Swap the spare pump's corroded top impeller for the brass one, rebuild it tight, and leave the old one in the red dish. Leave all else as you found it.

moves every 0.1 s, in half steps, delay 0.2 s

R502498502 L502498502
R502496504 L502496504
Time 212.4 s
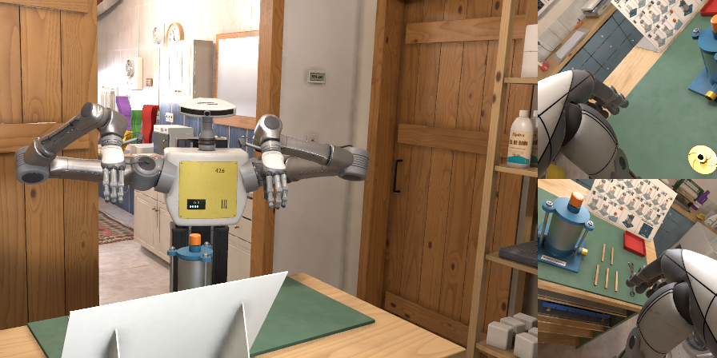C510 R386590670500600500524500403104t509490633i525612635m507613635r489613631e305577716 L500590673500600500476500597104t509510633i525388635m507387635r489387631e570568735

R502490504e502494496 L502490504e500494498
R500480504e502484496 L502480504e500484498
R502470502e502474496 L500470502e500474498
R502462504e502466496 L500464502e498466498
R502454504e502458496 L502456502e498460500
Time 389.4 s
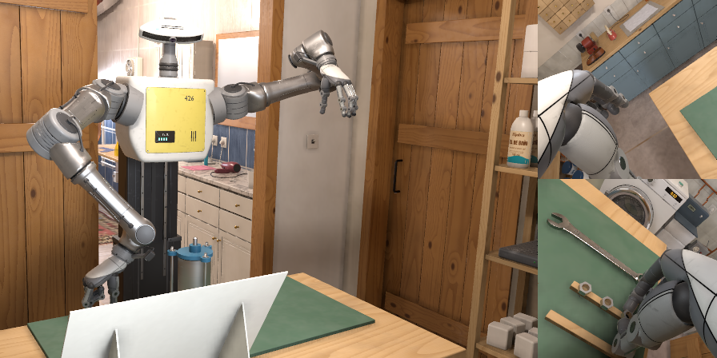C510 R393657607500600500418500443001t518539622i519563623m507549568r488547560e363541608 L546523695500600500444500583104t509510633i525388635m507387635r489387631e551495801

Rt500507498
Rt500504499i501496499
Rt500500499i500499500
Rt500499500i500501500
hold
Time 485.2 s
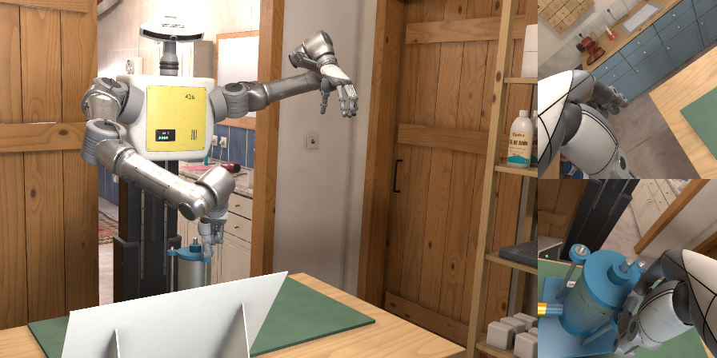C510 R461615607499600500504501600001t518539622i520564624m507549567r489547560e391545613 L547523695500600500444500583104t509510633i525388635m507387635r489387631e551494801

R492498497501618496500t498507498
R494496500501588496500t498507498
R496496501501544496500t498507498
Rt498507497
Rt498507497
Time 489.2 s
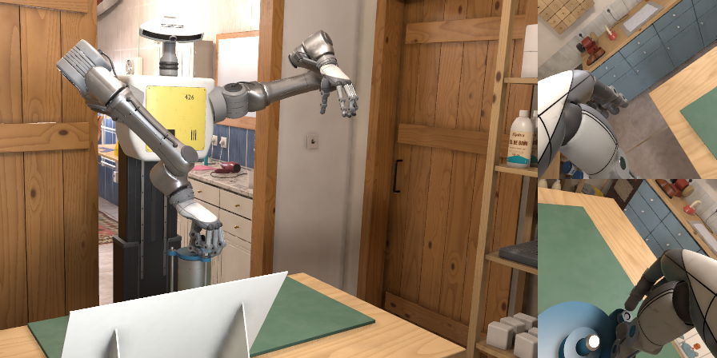C510 R460615607499600499591500458008t517533622i518568624m507547580r489543571e381498609 L547523695500600500444500583104t509510633i525388635m507387635r489387631e551495801

R496500499t501505500i501495500
Rt501505500i501495500
Rt501505500
Rt500502499i500497499
Rt501506498i501494497m500500498r500500498
Rt501509496i502490495m500500496r500500497
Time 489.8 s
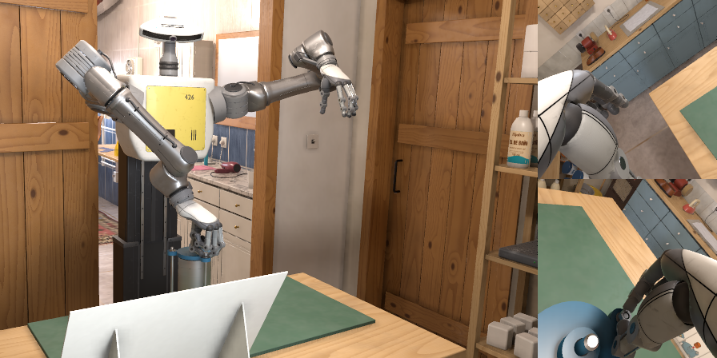C510 R459615606500600500591500458002t517538623i519564624m507547580r489543571e381498609 L546523695500600500444500583104t509510633i525388635m507387635r489387631e551495801

Rt501510496r500500497
R497498503500514500500t501510497m500500497r500500497
R497498503500538500500t501510497m500500497r500500497e496526494
R497498503500568500500t501510497m500500497r500500497
R499498504500594500500t501510496m500500497r500500497e527546497
R499498504498610499500t501510496m500500497r500501497
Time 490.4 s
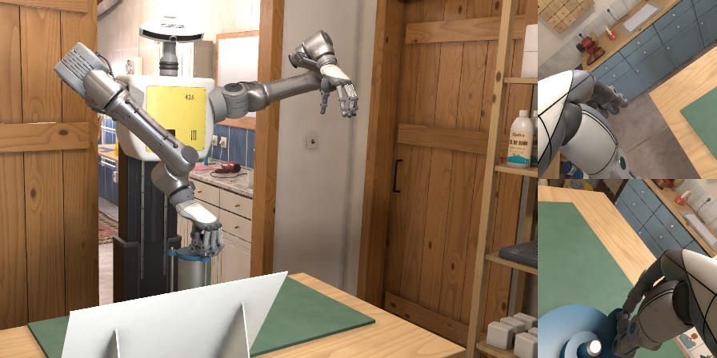C510 R459615606499600500585501447000t518538622i520563623m507547575r489543566e380501609 L546523695500600500444500583104t509510633i525388635m507387635r489387631e551494801

R499498504498616499500
R501498504497618501500t501510497m500500497r500501498e581542516
R501498504499618502500 Le503504497
R501498503499618502500t501510497m500501498r500501498
R501498503499616502500
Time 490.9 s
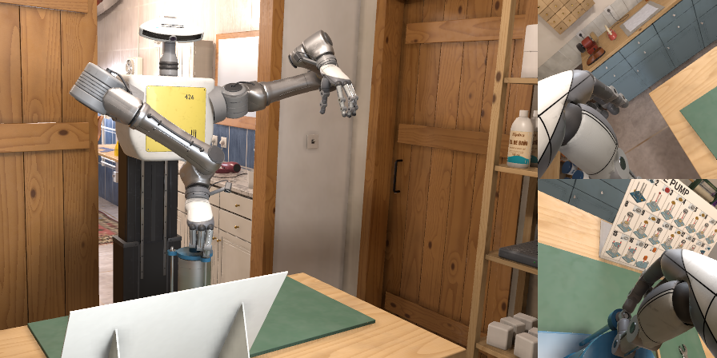C510 R459615607501600501507501400000t518538622i520563623m507547570r489544562e391512610 L546523695500600500444500583104t509510633i525388635m507387635r489387631e551495801

R499500502499616502500
R499500502499616502500i500492497m500501499r499501499
R500498500499618502500
R500500500499618502500e532546522
R500500500500616500500
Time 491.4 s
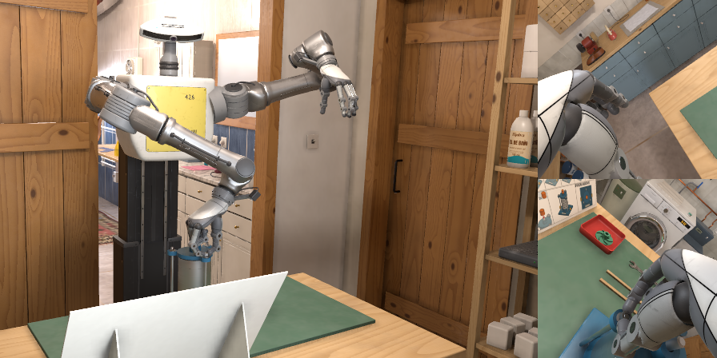C510 R460615608501600500417500444001t518538622i520562623m507548568r489546560e406525615 L546523695500600500444500583104t509510633i525388635m507387635r489387631e551495801

R500498500500616500500
R498500499501616498500
R499500497501618498500
R499500497501618498500
R499500497500616500500
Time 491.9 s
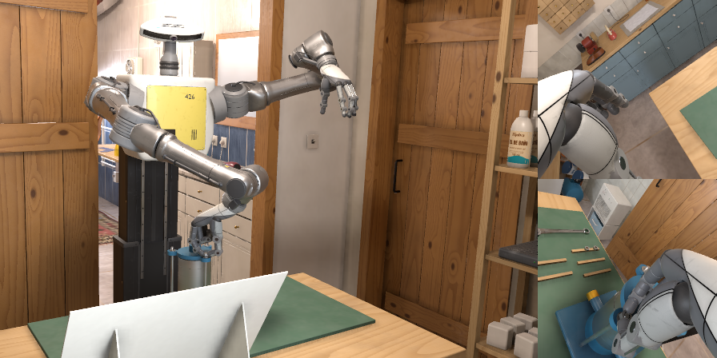C510 R460615608500600500410500544001t518539622i519563624m507549568r488546560e409537618 L546523695500600500444500583104t509510633i525388635m507387635r489387631e551494801

R497500497501616498500
R496500499501618498500
R494498498501618498500
R494498498501618498500
R494498498499618497500
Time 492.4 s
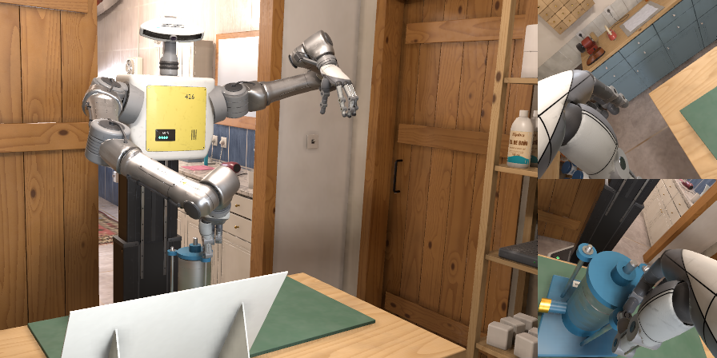C510 R461615607499600500483500598000t518539622i519563624m507549568r488546560e391545613 L546523695500600500444500583104t509510633i525388635m507387635r489387631e551494801

R494498498499616496500
R496498499502588494500
R496498501502544494500
hold
hold
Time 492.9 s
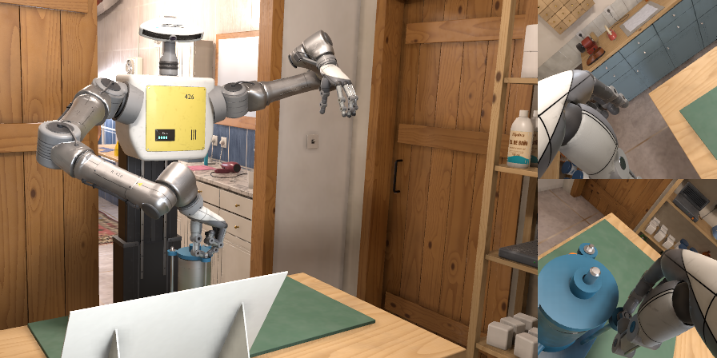C510 R460615607499600500579501562000t518539622i519563624m507549568r488546560e363547610 L546523695500600500444500583104t509510633i525388635m507387635r489387631e551494801

R497498501500498500500t501508497
R497498501500484500500t501504498i501496498
R497498501500466500500t500499500i500499500
R499500502500434500500i500501500
R499500502500408500500t500499500
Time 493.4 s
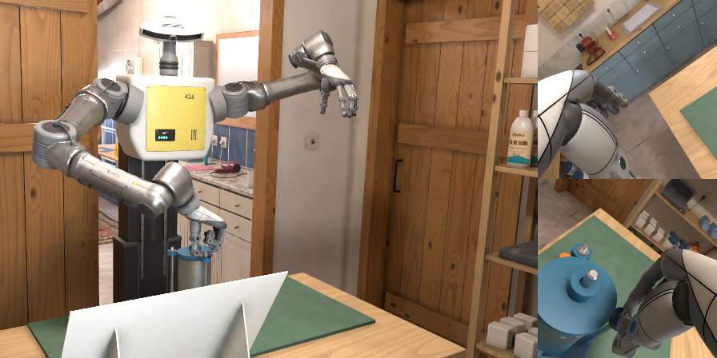C510 R460615607500600500581500559000t518539622i519563624m507549568r488546560e362547610 L547523695500600500444500583104t509510633i525388635m507387635r489387631e551494801

R499500502500394500500t500499500i500501500
R499500504499392502500t500498500i500501500
R499500504499392502500t499496500i499503500
R497498503497390501500i499503500
R496498505497390501500i500503500
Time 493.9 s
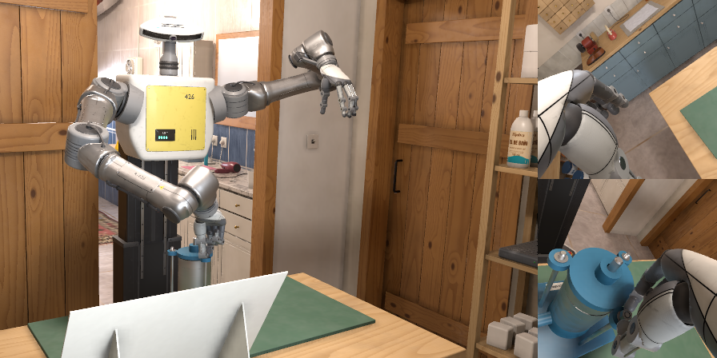C510 R460615607501600501513499599004t517537622i518566624m507549568r488546560e384547612 L547523695500600500444500583104t509510633i525388635m507387635r489387631e551494801

R496498505497392503500i500503500
R495498502497390503500i500501500m500500501r500499501
R495498502497390503500i500499500m500499503r500499503
R495498502497392503500m500499506r500498505
R495498502497390501500m500500506r501499506
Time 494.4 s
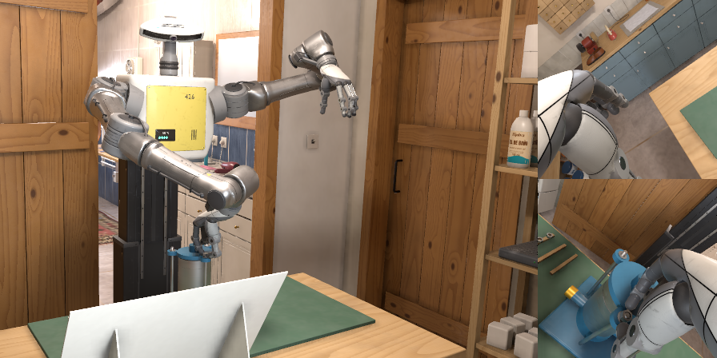C510 R460615607501600501425500566009t517534622i518570624m507549568r488546560e406540617 L546523695500600500444500583104t509510633i525388635m507387635r489387631e551494801

R494498500499390502500i500499500m500500507r501499506
R494498500499390502500i500499500m500499505r500499505
R494498500498392499500m500500502r500499504
R494498500498392499500m500500502
R496498501500392500500m500500502
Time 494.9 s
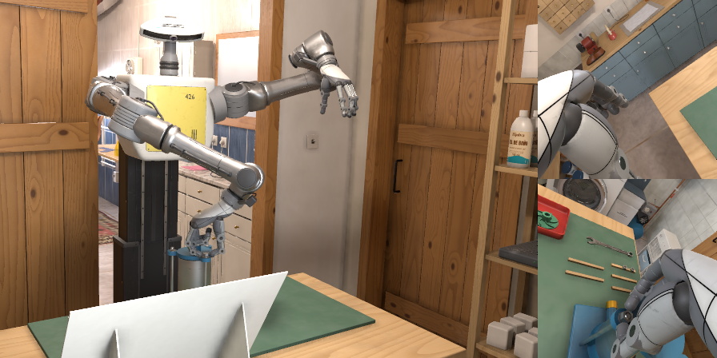C510 R460616608500600501403500474008t517534622i518568624m507547577r489544568e409528616 L546523695500600500444500583104t509510633i525388635m507387635r489387631e551494801

R496496501500392500500r500500501
R496494499500392500500m500500502
R494494498500394500500
R496496501501394498500
R496496501501394498500
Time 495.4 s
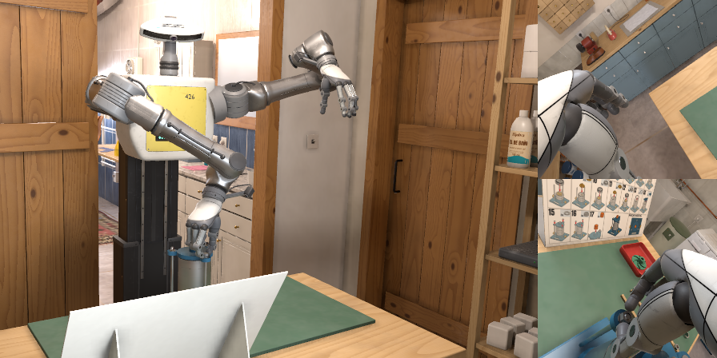C510 R460615607499600500468500405008t517534622i518568624m507547579r489543571e400515612 L547523695500600500444500583104t509510633i525388635m507387635r489387631e551494801

R496496499501392498500
R497498497501392498500e435464492
R494502498503392499500
R494502500503400497500e487456506
R496498499503438497500
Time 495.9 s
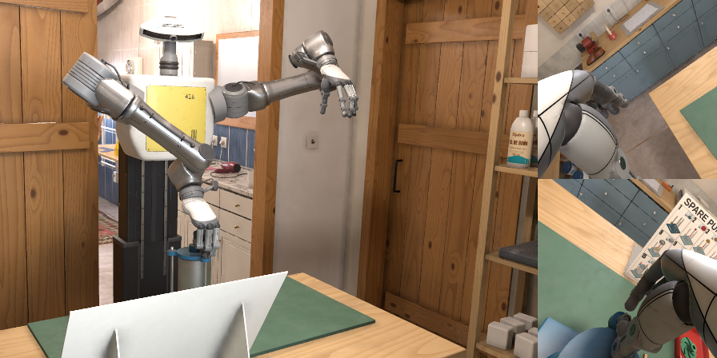C510 R460615607498600499561500421006t517535622i518568624m507547580r489543571e384505609 L547523695500600500444500583104t509510633i525388635m507387635r489387631e551494801

R499496497501476496500
hold
hold
Rt500502500i500498500
R498500499t501505500i501495500
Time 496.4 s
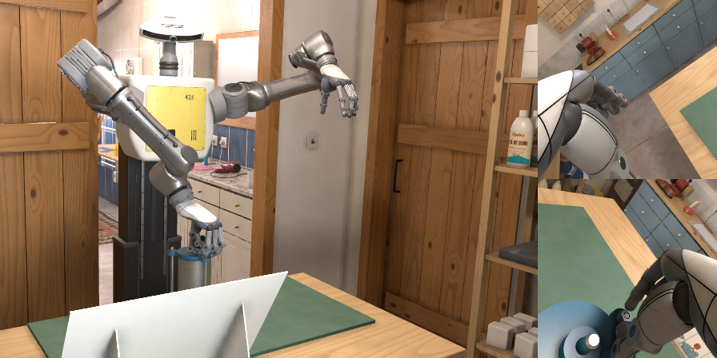C510 R459615607500600499591500459007t517534622i518568624m507547580r489543571e381498610 L547523695500600500444500583104t509510633i525388635m507387635r489387631e551495801

hold
Rt501505500i501495500
Rt500502499i500498499
Rt501506498i501495498m500500498r500500499
Rt501509496i501492495m500500496r500500497
Rt501510496i501491495
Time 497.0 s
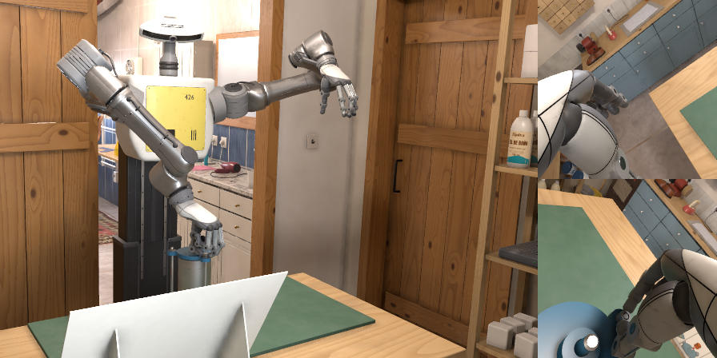C510 R460615606500600500591500458002t517537623i519564624m507547580r489543571e382498610 L546523695500600500444500583104t509510633i525388635m507387635r489387631e551494801

R497498501500504500500t501511497i501491496m500500497r500500497
R497498501500524500500t501510497m500500497r500500497
R497498503500548500500t501510497m500500497r500500497
R499498504500580500500t501510496m500500497r500500497
R499498504500604500500t501510496m500500497r500501497e540546499
